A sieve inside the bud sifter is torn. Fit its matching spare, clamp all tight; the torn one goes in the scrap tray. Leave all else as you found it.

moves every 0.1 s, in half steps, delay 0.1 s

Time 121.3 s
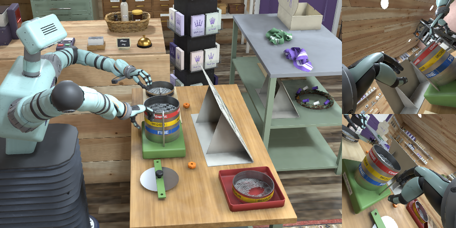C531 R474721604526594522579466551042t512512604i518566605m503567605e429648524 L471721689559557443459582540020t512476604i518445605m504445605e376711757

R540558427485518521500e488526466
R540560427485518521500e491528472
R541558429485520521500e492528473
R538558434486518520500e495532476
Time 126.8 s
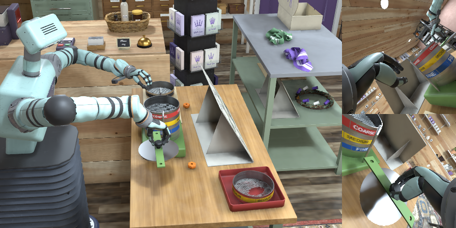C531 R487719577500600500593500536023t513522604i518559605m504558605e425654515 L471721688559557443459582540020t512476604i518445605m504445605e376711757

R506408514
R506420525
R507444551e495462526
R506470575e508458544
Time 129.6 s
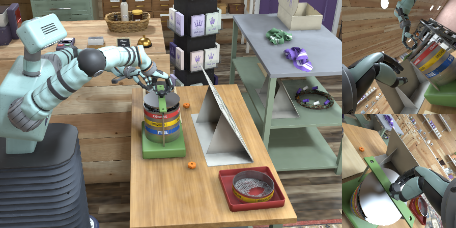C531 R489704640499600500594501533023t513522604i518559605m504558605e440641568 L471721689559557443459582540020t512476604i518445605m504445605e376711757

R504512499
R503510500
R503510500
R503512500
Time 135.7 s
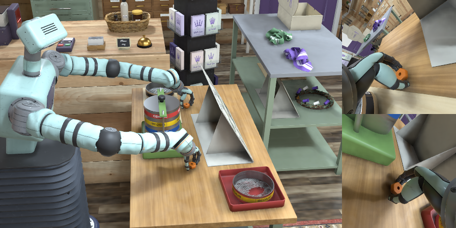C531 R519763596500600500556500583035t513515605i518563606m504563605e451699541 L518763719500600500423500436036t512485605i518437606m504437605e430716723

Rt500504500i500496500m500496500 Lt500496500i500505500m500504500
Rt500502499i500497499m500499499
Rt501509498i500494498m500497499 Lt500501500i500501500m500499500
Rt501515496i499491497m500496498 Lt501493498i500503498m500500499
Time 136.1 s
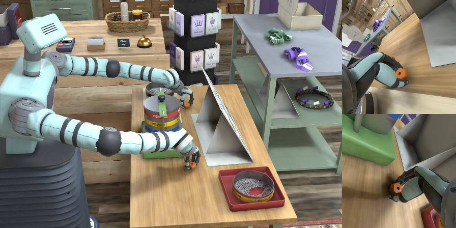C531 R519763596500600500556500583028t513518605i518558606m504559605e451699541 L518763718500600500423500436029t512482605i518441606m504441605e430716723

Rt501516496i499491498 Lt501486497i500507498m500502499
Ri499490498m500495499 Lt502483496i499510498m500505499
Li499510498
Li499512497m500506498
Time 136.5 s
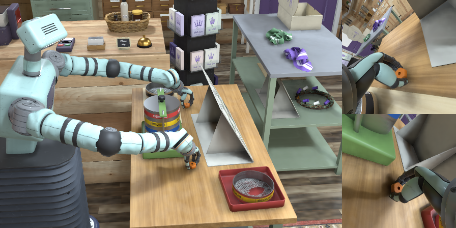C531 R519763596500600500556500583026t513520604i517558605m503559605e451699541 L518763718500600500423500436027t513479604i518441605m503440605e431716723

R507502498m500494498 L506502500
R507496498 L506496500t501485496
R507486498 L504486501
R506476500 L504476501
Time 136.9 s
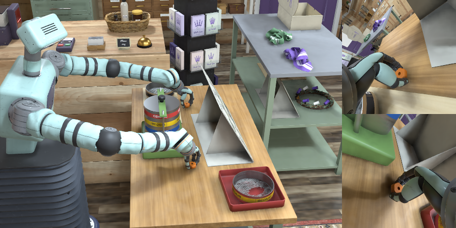C531 R519763596500600500556500583025t513519604i517557605m503558605e451698540 L518763718500600500423500436026t513479604i517441605m503441605e431715723

R506468500 L507468501e491476527
R507472498 L507472501e491478524
R506482500 L506484500
R507492501 L506492500
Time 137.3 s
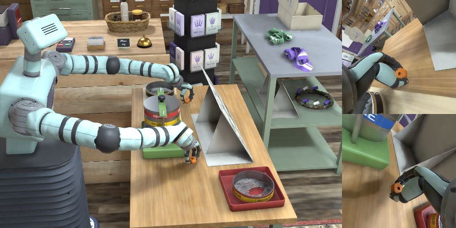C531 R519756596500600500556500583025t513519604i517557605m503558605e451694539 L518756718500600500423500436026t513479604i517441605m503441605e431712725

hold
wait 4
R506504500
hold
hold
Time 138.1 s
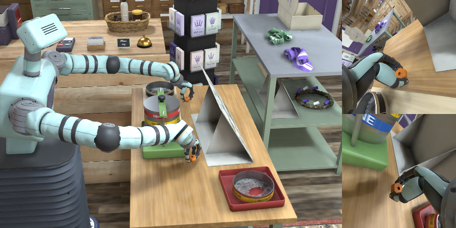C531 R519755596500600500556500583025t513519604i517557605m503558605e451694539 L518754718500600500423500436026t513479604i517441605m503441605e431711725

R506490500500494500500 L501494490
R506474500500488500500 L494482477
R507454498500480500500e496466487 L482466464500496500500
R506438500499474501500 L475452448499494501500
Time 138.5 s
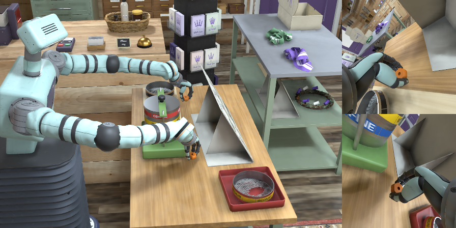C531 R519750596500600500551500586025t513519604i517557605m503558605e451693539 L516751715500600500423500436026t513479604i517441605m503441605e431711725

R503430503499470501500 L471444441499492501500
R500428506500468500500 L469440437500492503500
R489430512501468501500 L469438437500494503500
R475436520500468503500 L468438435499494501500
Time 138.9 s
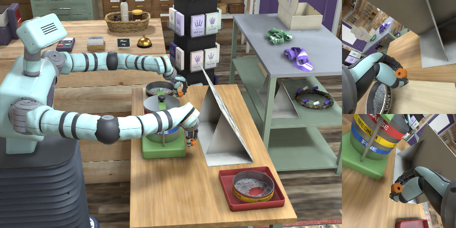C531 R517734597500600500529500596025t513519604i517557605m503558605e452688541 L508738701500600500427500432026t513479604i517441605m503441605e431707726

R465442530499466501500 L468438435500492500500
R460446533500466500500 L469438437501492501500e515440493
R457446533500468500500e493476485 L471438435500492503500e517424491
R455446532500468503500e494486489 L469438434499492501500e513400490
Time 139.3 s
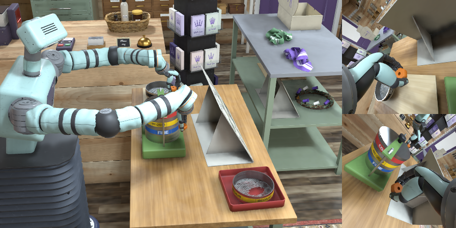C531 R508720604501600500504500600025t513519604i517557605m503558605e452682542 L500723687501600501431501428026t513479604i517441605m503441605e435699723

R457446533500466503500e496484496 L468436435499494501500e505374486
R455446535500468500500e497482500 L466436437499494504500e500362477
R457448536499470501500e497480503 L469440440499492504500e490366468
R462454530500470503500e499480507 L471444444499492501500e482376464
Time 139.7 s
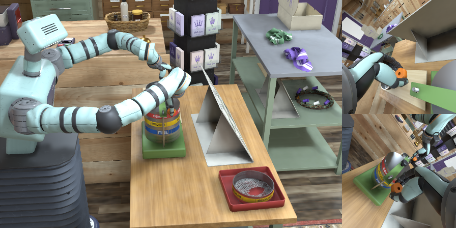C531 R497707611501600500479500598025t513519604i517557605m503558605e453680544 L492709673500600501435501424026t513479604i517441605m503441605e438677717

R474466522500478503500e500490503 L479458458499494501500e481400471
R485478516500486500500 L490474473e481432479
R496492510t500515496i500490497 L498488487e484458493
R503500506500498503500 Le487474502
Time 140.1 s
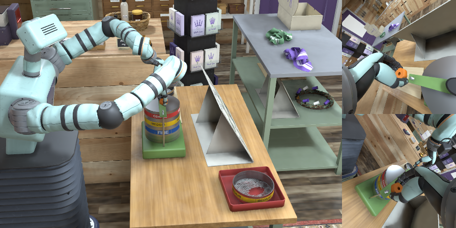C531 R491700615501600500465500594025t513519604i517557605m503558605e453678548 L487701665500600500437500422026t513479604i517441605m503441605e436659709

hold
hold
hold
hold
R506500500 L504502499
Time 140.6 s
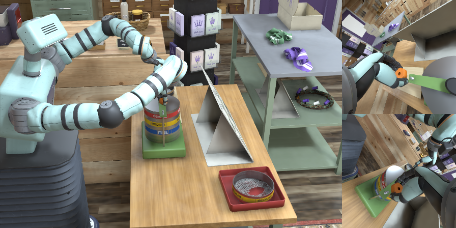C531 R491700615499600500465500594025t511519604i518557605m503558605e453678549 L487700665500600500437500422026t513479604i517441605m503441605e436658709

R507500501 L504500499
hold
hold
hold
R504512501 L504512499
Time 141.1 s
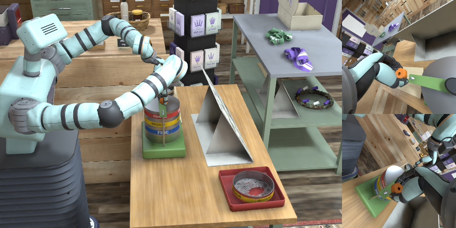C531 R491700615499600500465500594025t511519604i518557605m503558605e453678549 L487700664500600500437500422026t513479604i517441605m503441605e436658709

R501522501 L504522499
R501526501 L504528499
R503526503t502515496 L504528499
R504524501 L504526499
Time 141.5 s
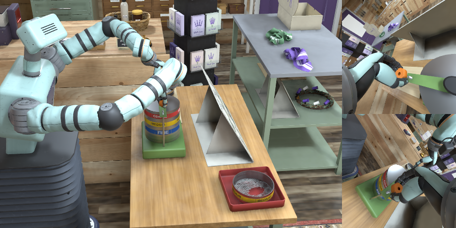C531 R490704615500600500465500594025t511519604i518557605m503558605e453680548 L487704664500600500437500422026t513479604i517441605m503441605e436660709

R504520501 L506520500
R504516501 L504516501
R504512501 L503514500
R504510501 L503510500
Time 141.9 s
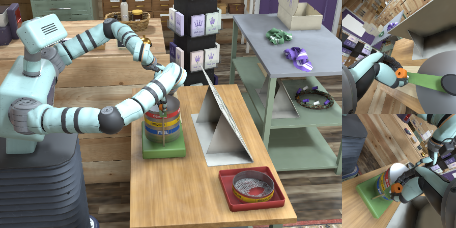C531 R490708615499600500465500594025t512519604i518557605m503558605e454683547 L488708664500600500437500422026t513479604i517441605m503441605e437662709

R506508500 L504508499
R507506501
hold
R504502501 L504504501t500484495m501505499
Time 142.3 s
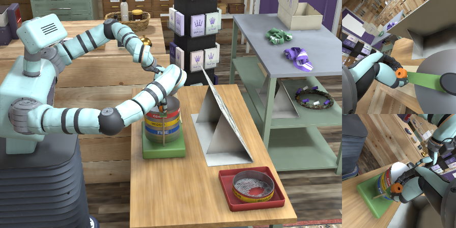C531 R490709615499600500465500594025t512519604i518557605m503558605e454683547 L488709664500600500437500422026t513479604i517441605m503441605e437662709

hold
Rt503515496 L503504500
R504508501 L504510499
R504514501500508500500 L504514499500506500500
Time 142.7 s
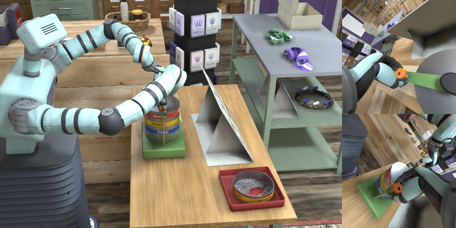C531 R490709615499600500465500594025t512519604i518557605m503558605e454683547 L487709664500600500437500422026t511479604i518441605m504440605e437662709

R504512501500546500500 L503512500500546500500e488530547
R504506501499586499500 L503506500499588501500t503484496e477562584
R504504501499604499500 L503504500497604500500
R504504499501608499500 L504504501499608499500
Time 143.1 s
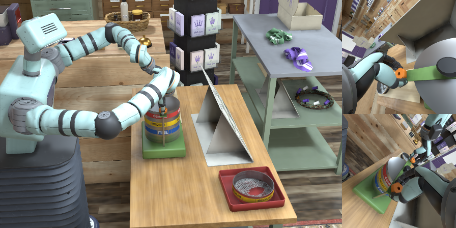C531 R490711616500600499499501600025t513519604i518557605m503558605e451682539 L487711664499600500415499448026t511479604i517441605m504440605e436671718

R504504499503610500500 L504504501500610500500
R504504499503610500500 L506504500500610500500
R503504497500608500500 L506504500497610500500
R503504497500608500500 L506504500497610500500e485546519
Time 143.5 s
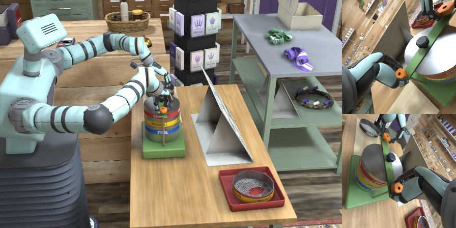C531 R490711616499600499573501568025t512520604i518558605m503559605e446671533 L487711664499600501404499528026t513480604i517442605m504441605e430686731

R503504497500610500500t502512498i499488497m501492498 L506504500499608499500i500509498m500503499
R503502497499604499500t501509499i499490498m501494499 L507504498499602499500t500487497i500507499m500502500
R501502496499572499500t500503499i500496499m500498499 L507504498500572500500t499496499i500502500m500501500
Rt499499500i500500499m499500500 L507504496500528500500t499500500i499500500m500499500
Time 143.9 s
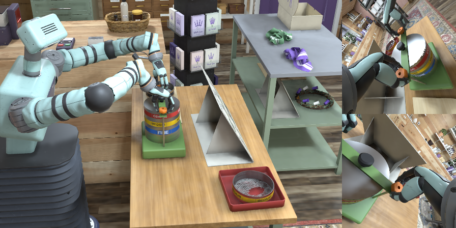C531 R491711616499600501600501494026t513521604i518559606m504560605e447658546 L487711665500600500454500589026t515480604i518442605m504442605e431695729

R501504496499468501500i500501500m499501500 L507504496500466500500t498501500i500499500m500498500
R503504497499416501500t500498500i500501500m500501500 L506504497501416501500t498501500i500498500m500497500
R503504497500394500500t500497500i500501500m500502500 L503502497500396500500t499501500i500498500m500497500e471462536
R504502496500392500500m500502500 L501500499499394499500t500502500i500497500
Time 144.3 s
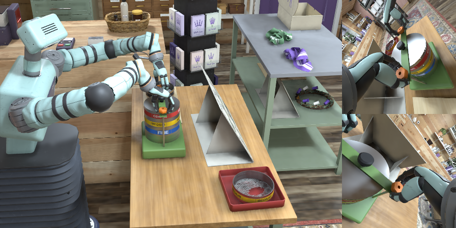C531 R490711616499600500599501512030t513520604i518562606m503562605e447662542 L488711665499600501438499579031t514483605i518440606m504440605e429693731

R506502497500390500500 L503502500500392500500
R507504498501390501500 L504502501499392501500m500499500
R508504500501392501500i500501500 L506502500499392499500m500499500
R508502500501390501500t500502501i499497500m501497500 L506502500500390500500t499496500i500504500m500502500
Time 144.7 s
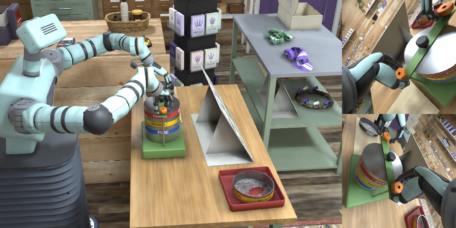C531 R490711615500600499558501582033t513517604i518563605m503564605e447675533 L487711664499600500400499508035t513485605i518437606m504438605e430683730

R506502500501390501500t500504501i499495500m501494500 L504502501501392501500t499494500i500506500m500504500
R506502503501398501500t500504500 L503502500503398500500m500504500
R506502503501430501500i500498499m500500499 L503500500503428500500t500497499i500502499m499500500
Rt500509498i500494499m500499499 Lt501492498i500506498m500501499
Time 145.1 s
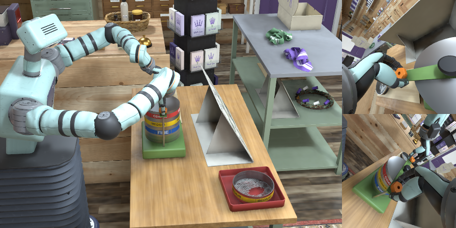C531 R491711615500600500480500598028t513519605i517560606m503560606e452684543 L487711664500600499426500433029t512481605i518440606m504440605e437667715

R503502503499532501500t500515496i500491498m500497499 L501500501501534501500t502485496i499510497m500503498
R503502503497584500500t500513497i500492498m500497499 L501502501500584500500t502484496i499511497m500504499e476556580
R503502503499604499500t501510497 L501502501499604501500i499511497m500505499
R504502501501608499500t502511497i499492498 L503500503499610501500
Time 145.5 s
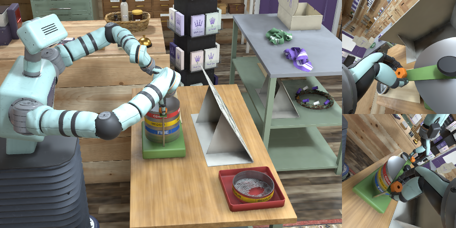C531 R491711615500600499499501600026t512521604i518560605m503560605e451683539 L487711664500600500415500447026t513479604i518441605m503440604e436671719

R504502501501608499500t502514496i499492498m500497499 L504502501500610500500i500512497
R503502500501608499500i499491498e474418489 L504502501499610499500
R504500501503608500500t502516496i499489498m500496499 L504500501499610499500
R504500501501608501500 L506500503499610499500
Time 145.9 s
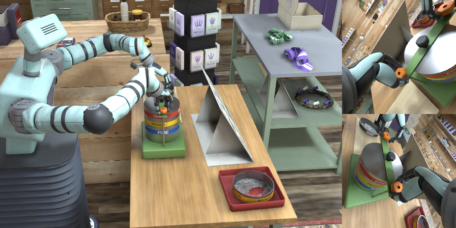C531 R491711615500600499573501568026t512521604i518560605m503559605e446670533 L487711664499600501404499527026t514479604i518441605m503441605e429687731

R504502501500608500500 L506500500499610501500e501536496
R506502500499604499500t502511497i499492498m501496499 L506500500499604501500t499489497i499509498m500503499
R504500499499572499500t500504499i500497499m500499499 L506500500497572500500t499496500i500503500m500501500
R504500499497536500500t500499500i500501500m500501500 L504500499499536499500t500501500i500499500m500499500
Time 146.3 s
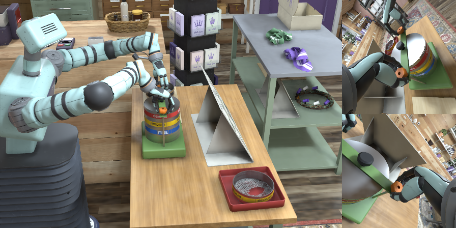C531 R491711616499600501600501494026t512521604i518560605m503559605e447657547 L487711665499600501454499589026t514479604i518441605m503441605e431696729

R504500499497514500500t500499500i500501500m500502500 L506500497500514500500i500499500m500498500
Rt500499500i500502500m500502500 Lt499502500i500498500m500498500
Rt500499500i500502500m500503500 Lt499502500i500498500m500497500
Rt500498500i500502500m500502500 Lt499502500i500498500m500498500
